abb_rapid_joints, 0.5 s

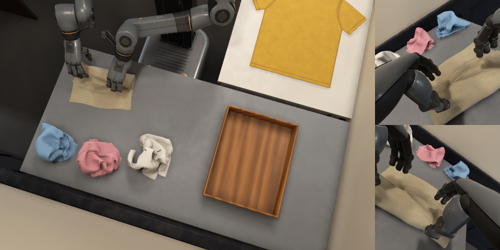R joints -17 25 -23 111 8 -43 23, 455 -202 69, 7 15 -99, 99 11 8, 62, tips 17 7 123, 27 86 125, 6 86 124, -16 86 121. L joints 19 18 -67 92 -11 -63 83, 468 -64 74, 0 -19 -98, -100 0 0, 57, tips 17 -9 124, 27 -83 125, 6 -83 125, -16 -83 121. Torso joints 819. Base. Camera 783 347 1165, -19 -6 -98, -30 95 0
T_ROB_R: MoveAbsJ [-17.5,24.6,-22.7,110.8,8.4,-42.9,23.0], vmax, fine, tool0;
T_ROB_R: g_MoveTo 62.4;
T_ROB_R: Set_thumb [16.6,7.1,123.3];
T_ROB_R: Set_index [27.1,85.7,124.9];
T_ROB_R: Set_middle [5.6,86.4,124.5];
T_ROB_R: Set_ring [-16.1,86.5,121.1];
T_ROB_L: MoveAbsJ [18.7,18.0,-66.7,92.0,-10.5,-62.5,82.5], vmax, fine, tool0;
T_ROB_L: g_MoveTo 57.4;
T_ROB_L: Set_thumb [16.9,-9.1,124.0];
T_ROB_L: Set_index [26.9,-83.2,124.9];
T_ROB_L: Set_middle [5.6,-82.7,124.8];
T_ROB_L: Set_ring [-15.8,-82.6,121.2];
Set_torso [819.3];
Set_base [0.0,0.0,0.0];

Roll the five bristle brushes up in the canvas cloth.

T_ROB_R: MoveAbsJ [-17.3,24.6,-22.7,110.8,8.5,-43.0,23.0], vmax, fine, tool0;
T_ROB_R: g_MoveTo 62.9;
T_ROB_R: Set_thumb [16.7,7.2,123.2];
T_ROB_R: Set_index [27.1,85.9,124.9];
T_ROB_R: Set_middle [5.6,86.9,125.0];
T_ROB_R: Set_ring [-16.3,86.9,120.8];
T_ROB_L: MoveAbsJ [25.6,11.4,-65.1,80.2,-7.1,-69.7,82.4], vmax, fine, tool0;
T_ROB_L: g_MoveTo 48.9;
T_ROB_L: Set_thumb [17.0,-13.6,124.0];
T_ROB_L: Set_index [26.6,-79.1,124.9];
T_ROB_L: Set_middle [5.6,-79.7,124.8];
T_ROB_L: Set_ring [-15.7,-80.0,121.2];
Set_base [0.2,0.0,0.0];
